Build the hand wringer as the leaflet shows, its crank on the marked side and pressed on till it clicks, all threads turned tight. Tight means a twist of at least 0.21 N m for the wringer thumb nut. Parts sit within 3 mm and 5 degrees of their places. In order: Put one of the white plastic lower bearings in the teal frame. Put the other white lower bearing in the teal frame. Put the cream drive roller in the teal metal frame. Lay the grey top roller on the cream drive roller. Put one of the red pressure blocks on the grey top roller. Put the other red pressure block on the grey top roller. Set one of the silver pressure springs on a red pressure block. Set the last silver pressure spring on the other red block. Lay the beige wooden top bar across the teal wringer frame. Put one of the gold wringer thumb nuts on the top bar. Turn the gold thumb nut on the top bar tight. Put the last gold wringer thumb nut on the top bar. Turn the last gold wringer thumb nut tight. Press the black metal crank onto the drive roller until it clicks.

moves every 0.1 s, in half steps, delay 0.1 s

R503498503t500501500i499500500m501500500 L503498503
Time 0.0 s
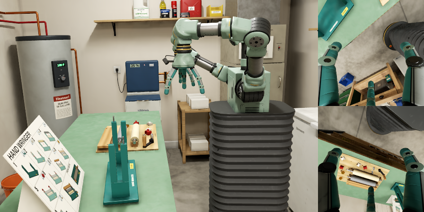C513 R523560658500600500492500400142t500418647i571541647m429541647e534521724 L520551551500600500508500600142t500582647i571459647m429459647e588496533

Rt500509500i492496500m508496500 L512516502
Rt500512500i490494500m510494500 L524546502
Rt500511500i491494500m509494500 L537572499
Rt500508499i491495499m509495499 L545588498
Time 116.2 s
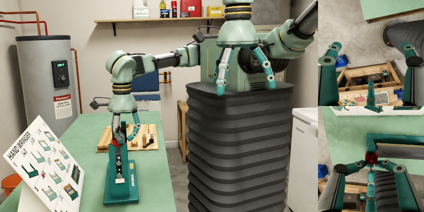C513 R464578480498600499534502594026t500477647i519512647m485509645e467526552 L541527426500600500462500593142t500582647i571459647m429459647e612463427

hold
hold
R500510503
R500524503e503508500
R502540504
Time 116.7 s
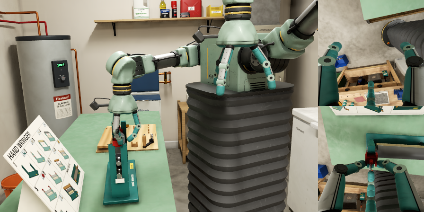C513 R464578480498600499534502594026t500477647i519512647m485509645e467526552 L541527426500600500462500593142t500582647i571459647m429459647e612463427

R502546504
R502546504
R502538504
R502530504
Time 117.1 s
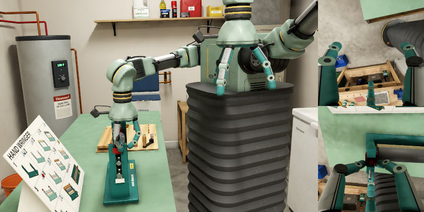C513 R464586480498600499534502594026t500477647i519512647m485509645e468530552 L541527426500600500462500593142t500582647i571459647m429459647e612463427

R502522504
hold
hold
hold
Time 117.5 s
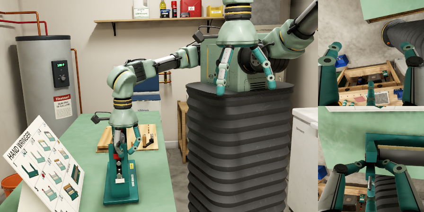C513 R464589480498600499534502594025t500477647i519512647m485509645e468532552 L541527426500600500462500593142t500582647i571459647m429459647e612463427

hold
R500500503
Rt500503499i498496499
Rt500501500i500499500
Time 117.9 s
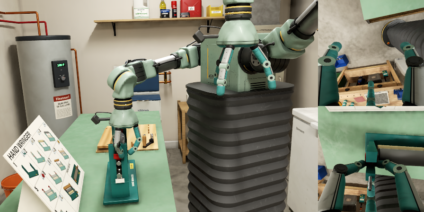C513 R464589480498600499534502594025t500477647i519512646m485509645e468532552 L542527426500600500462500593142t500582647i571459647m429459647e612463427

R500498503t500499500i501500500m499500500
R502496504t500498500i502501500m498501500
R502488504t500497499i504502500m496502500
R502470504t500496499i505503500m495503500
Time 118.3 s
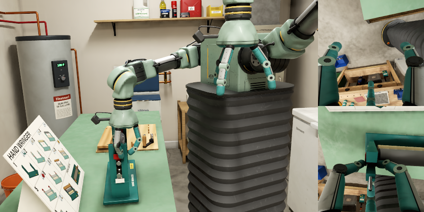C513 R464589480498600499534502594027t500475647i519512646m484509645e468532552 L541527426500600500462500593142t500582647i571459647m429459647e612463427

R502442504t500502499i500499500m498501501
R501400506t500507499i493495498m504498500
R502370517500502500500t500511497i488492496m510494497
R504370555500512500500t500499500i500499500m499501500
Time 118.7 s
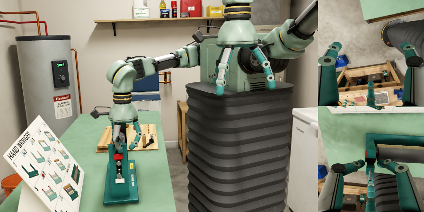C513 R464583480498600499534502594030t500476646i520512646m481511645e467527552 L541527426500600500462500593142t500582647i571459647m429459647e612463427

R507394596500520500500t500497502i504502502m496503502e457448578
R508432636498530499500t500496502e450482616
R508464661500534497500e450508637 Le494502498
R508484674500538497500e456518650
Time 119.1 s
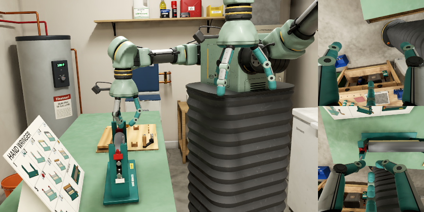C513 R465565491497600498541503591028t500477647i519511646m481511646e462517562 L542527426500600501462499593142t500582647i571459647m429459647e612463428

R507494678501538498500m499500500e466522653
R504500679501540498500e478526654
R497500678503540497500
R478500673503542497500
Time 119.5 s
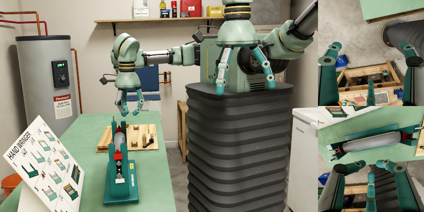C513 R465564518497600498559503581030t500477646i520511647m480512647e455520586 L541527426500600500462500593142t500582647i571459647m429459647e612463428

R456502668503544497500
R439504664501544498500
R430508662501542498500
R433516662501538498500
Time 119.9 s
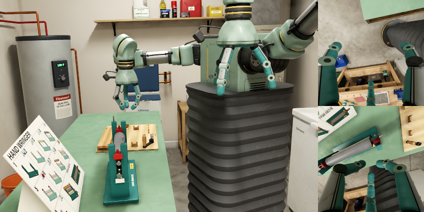C513 R458564546499600499578502563030t500477646i520511647m480512646e457523618 L541527426500600500462500593142t500582647i571459647m429459647e612463427

R445526664501536498500e554518649
R461544662501532498500
R478560660500530500500
R496572657500528500500
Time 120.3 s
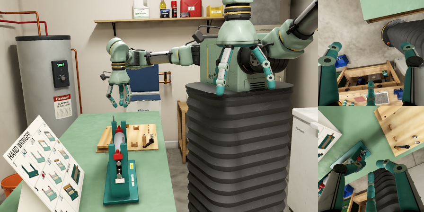C513 R450569571500600499588501547030t500477646i520511647m480512646e466526642 L541527426500600500462500593142t500582647i571459647m429459647e612463427

R510578655502528501500
R527580651502528501500
R541582649502526501500
R553582644501526498500
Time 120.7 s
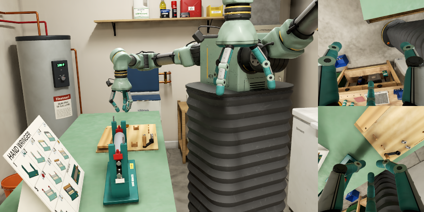C513 R450580592499600500594501535030t500477646i520511647m480512646e478529657 L541527426500600500462500593142t500582647i571459647m429459647e612463427

R564582640501526498500
R573584632501528498500
R579586621500528500500
R575590602500524500500
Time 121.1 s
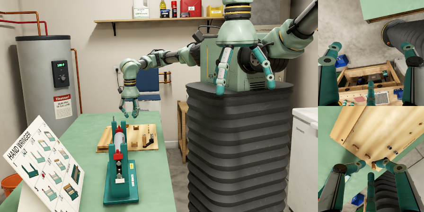C513 R460595617500600500598500519030t500477646i520511647m480512646e500523676 L541527426500600500462500593142t500582647i571459647m429459647e612463427

R565590579500520500500
R547578551500514500500
R529562531
R516540515
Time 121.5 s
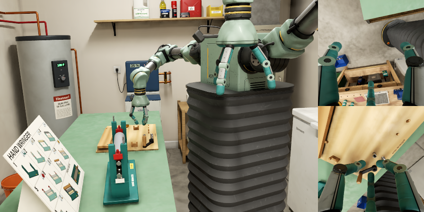C513 R470609628500600500600500509030t500477646i520511647m480512646e506519680 L541527426500600500462500593142t500582647i571459647m429459647e612463427

R509524508
hold
hold
hold
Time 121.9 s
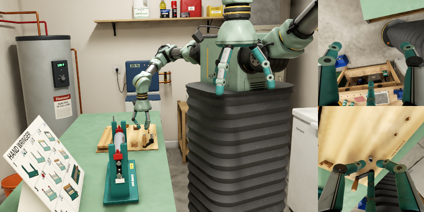C513 R471613630500600500600500508030t500477646i520511647m480512646e506520680 L541527426500600500462500593142t500582647i571459647m429459647e612463427

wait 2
R500498500
hold
R500506500
R501520498
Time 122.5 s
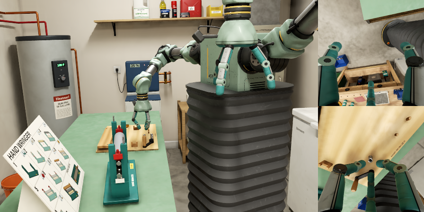C513 R471613630500600500600500508030t500477646i520511647m480512646e506520680 L541527426500600500462500593142t500582647i571459647m429459647e612463427

R501534498499498502500
R501544498
R501542498
R500536500i499500500
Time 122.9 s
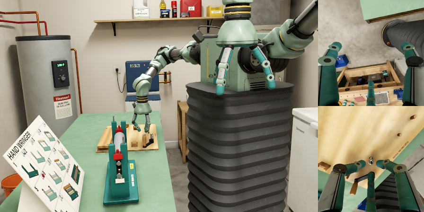C513 R471619630500600500600500509030t500477646i520511647m480512646e505523679 L541527426500600500462500593142t500582647i571459647m429459647e612463427

R501528498t500509500i492496500m508496500
R503520500t500502499i497499499m502499499
Rt500505498i493496497m507496497
Rt500504500i496497500m504497500
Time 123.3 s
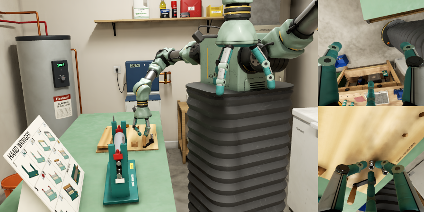C513 R470623629500600500600500509021t500481646i516509646m484509646e504525678 L541527426500600500462500593142t500582647i571459647m429459647e612463427

Rt500503501i498498501m502499501
Rt500502501i498499501m501499501
Rt500502500i499500500m501499500
Rt500503499i496498498m504498498
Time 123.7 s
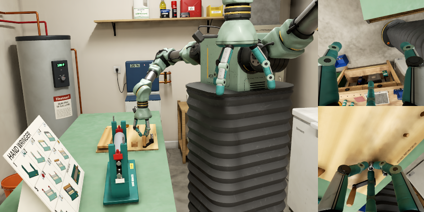C513 R470624629500600500600500509014t500484646i513507647m486508646e504526678 L541527426500600500462500593142t500582647i571459647m429459647e612463427

Rt500505498i493496497m507496497
hold
hold
hold
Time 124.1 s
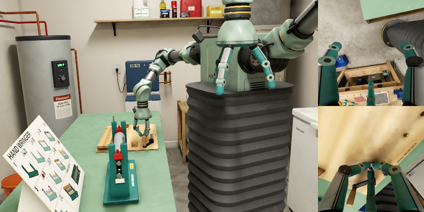C513 R470624629500600500600500509011t500486646i511506646m488507646e504526678 L541527426500600500462500593142t500582647i571459647m429459647e612463427

hold
R501500498
hold
hold
R501498498
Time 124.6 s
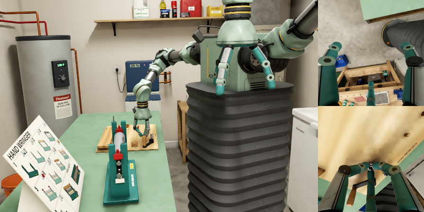C513 R470624629500600500600500509011t500486646i511506646m488507646e503526678 L541527426500600500462500593142t500582647i571459647m429459647e612463427

hold
hold
R503484500
R503464500
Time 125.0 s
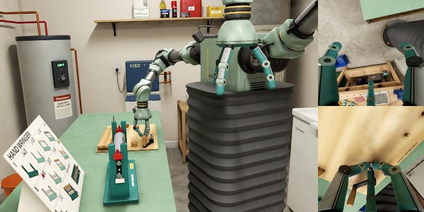C513 R470624629500600500600500509011t500486646i511506646m488507646e503526678 L541527426500600500462500593142t500582647i571459647m429459647e612463427

R501422498
R497384495500496500500
R485360477500490500500
R470358455500480500500
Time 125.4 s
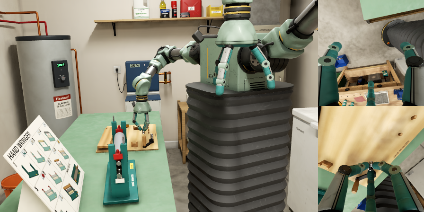C513 R470612629499600500600501510011t500486646i511506646m488507646e505521679 L541527426500600500462500593142t500582647i571459647m429459647e612463427

R454374424501468498500
R441392401501460498500
R436406381501456498500e395560430
R438410373500454500500
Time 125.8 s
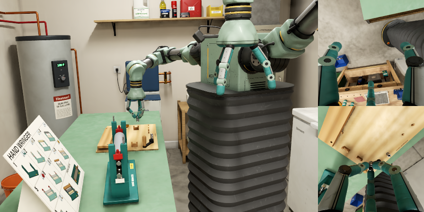C513 R461592615500600500596500529011t500486646i511506646m488507646e497525675 L541527426500600500462500593142t500582647i571459647m429459647e612463427

R446412366500452500500
R454412363500452500500
R463412362500452500500
R471412361500452500500
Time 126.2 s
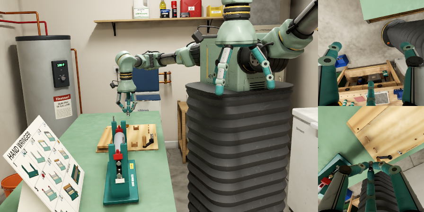C513 R453579594500600500585500552011t500486646i511506646m488507646e479529659 L541527426500600500462500593142t500582647i571459647m429459647e612463427

R478412359500450500500
R487414358500448500500
R496422353500444500500
R504434352499442502500
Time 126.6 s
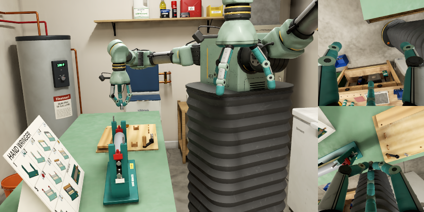C513 R450566572500600500568500573011t500486646i511506646m488507646e465523639 L541527426500600500462500593142t500582647i571459647m429459647e612463427

R505466360499444502500
R504498377499450502500
R501524413500464500500
R499534448499478502500
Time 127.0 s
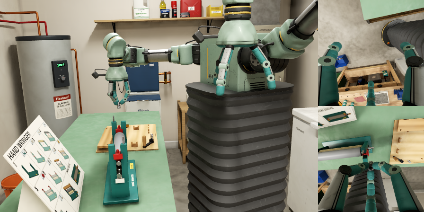C513 R450563551500600500545500589011t500486646i511506646m488507646e457520620 L541527426500600500462500593142t500582647i571459647m429459647e612463427

R499530476
R499520492
R501510498
hold
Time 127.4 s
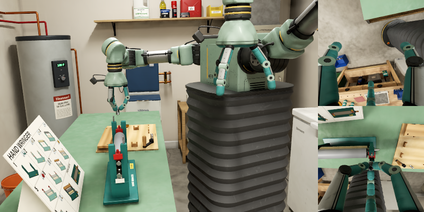C513 R450567548500600500541500591011t500486646i511506646m488507646e457522617 L541527426500600500462500593142t500582647i571459647m429459647e612463427

hold
hold
hold
hold
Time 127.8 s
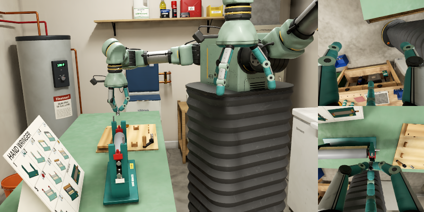C513 R450567548499600500541501591011t500486646i511506646m488507646e457522617 L541527426500600500462500593142t500582647i571459647m429459647e612463427

hold
R502498504
R501498506
R502498507m505496497
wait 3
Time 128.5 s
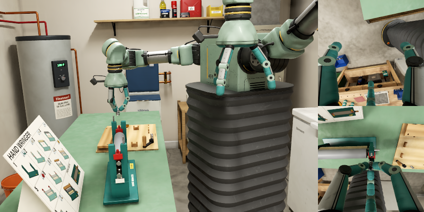C513 R450568548499600500541501591011t500486646i511506646m488506646e457522617 L541527426500600500462500593142t500582647i571459647m429459647e612463427

R503512505501496498500
R504524508501494498500
R504534508501494498500
R502534507
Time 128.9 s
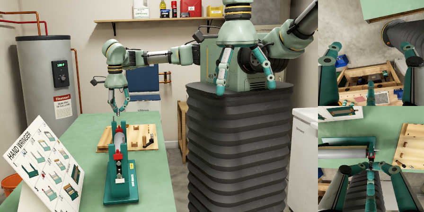C513 R450570549500600500540500592011t500486646i511506646m488506646e457524618 L541527426500600500462500593142t500582647i571459647m429459647e612463427

R503530505
R502526504
R503524503
R503522503
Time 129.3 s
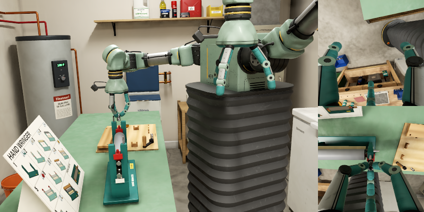C513 R450574549500600500539500592011t500486646i511506646m488506646e457526618 L541527426500600500462500593142t500582647i571459647m429459647e612463427

R502520501
R502516501e501518496
R500512503e501516496
R502508501
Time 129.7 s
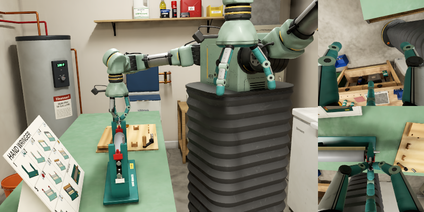C513 R450578549500600500539500592011t500486646i511506646m488506646e458529618 L541527426500600500462500593142t500582647i571459647m429459647e612463427

hold
hold
R502500504
hold
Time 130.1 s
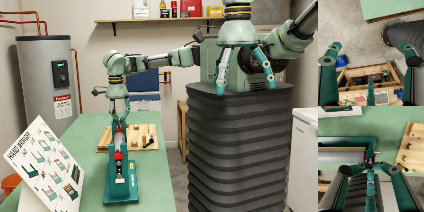C513 R450579549500600500539500592011t500486646i511506646m488506646e458530618 L541527426500600500462500593142t500582647i571459647m429459647e612463427

hold
Rt500505498m505498498
hold
Rt500503499i496498498m503499499
Rt500501500i499499500m501500500
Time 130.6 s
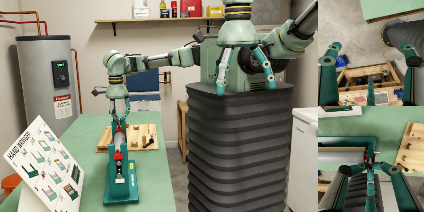C513 R450579549500600500539500592011t500486646i511506646m488506646e458530619 L541527426500600500462500593142t500582647i571459647m429459647e612463427

Rt500499500i501500500m499500500
Rt500498500i502501500m498501500
Rt500497499i503502499m496502500
hold
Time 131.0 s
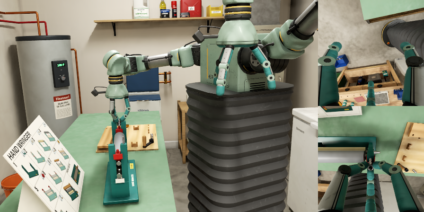C513 R450579549500600500539500592013t500484647i513506646m487506645e458530619 L541527426500600500462500593142t500582647i571459647m429459647e612463427

hold
R502498501t500499500m497502501
R502494501m497502501
R502480501
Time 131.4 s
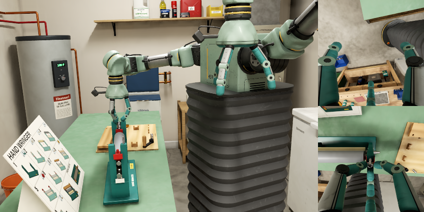C513 R450579549500600500539500592018t500482646i515508646m485507645e458530618 L541527426500600500462500593142t500582647i571459647m429459647e612463427

R502458507t500496501i504503501m494504502
R507424526500506500500m497503501
R511408553500514500500i504503501
R512426593500526500500t500498500
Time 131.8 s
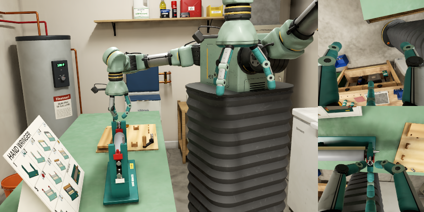C513 R450573551500600500540500592027t500479647i518510646m481511646e458524621 L541527426500600500462500593142t500582647i571459647m429459647e612463427

R514466625500534500500
R515512643500538500500
R520544647500538500500
R525564644501536498500
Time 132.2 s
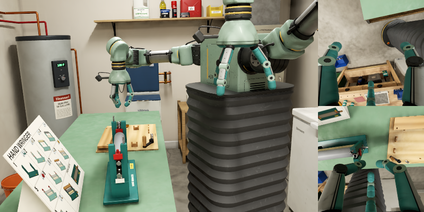C513 R452567566500600500553500585029t500477647i519511647m480511647e462522634 L542527426500600500462500593142t500582647i571459647m429459647e612463427

R530574640501534498500
R536576637500534500500
R542576635500532500500
R551574634500532500500
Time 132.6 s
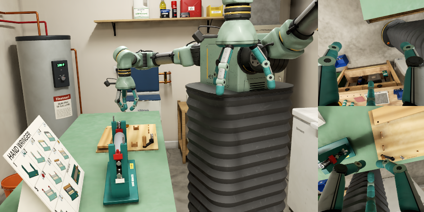C513 R456578588501600500568500573029t500477647i519511647m481511647e475527655 L541527426500600500462500593142t500582647i571459647m429459647e612463427

R558572632500530500500
R566572628500530500500
R573572623500530500500
R579574618500530500500
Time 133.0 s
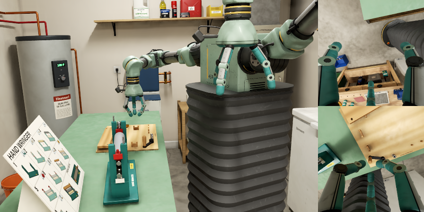C513 R464590608500600500579500561029t500477647i519511647m481511647e493526672 L541527426500600500462500593142t500582647i571459647m429459647e612463427

R581574610500530500500
R578578591500526500500
R566578571500520500500
R546570545500514500500
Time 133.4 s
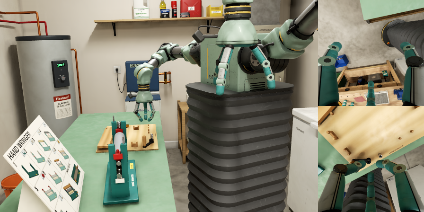C513 R475602625500600500588500548029t500477647i520511647m481511647e509516681 L541527426500600500462500593142t500582647i571459647m429459647e612463427

R527558527
R514538514
R508522506
hold
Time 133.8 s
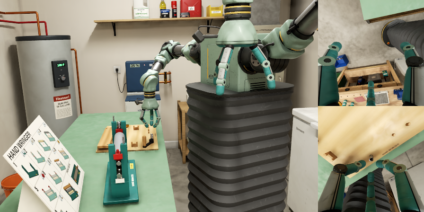C513 R481612631501600500591500542029t500477647i519511647m481511647e511515682 L541527426500600500462500593142t500582647i571459647m429459647e612463427

hold
hold
hold
hold
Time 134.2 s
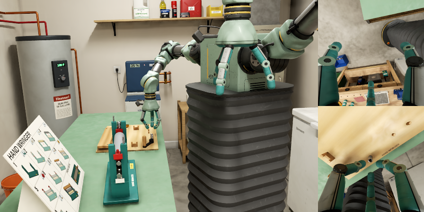C513 R481613632501600500591500542029t500477647i519511647m481511647e511515682 L541527426500600500462500593142t500582647i571459647m429459647e612463427

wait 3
R503498497
hold
hold
R501498498
hold
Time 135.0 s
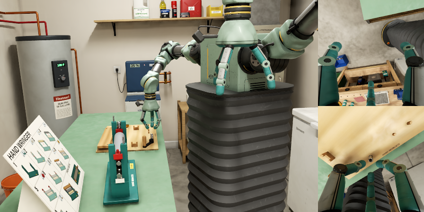C513 R481613631501600500591500542029t500477647i519511647m481511647e511516682 L541527426500600500462500593142t500582647i571459647m429459647e612463427

hold
R502500501
R502512501
R502526501502500501500
R501538498
R501542498500498503500
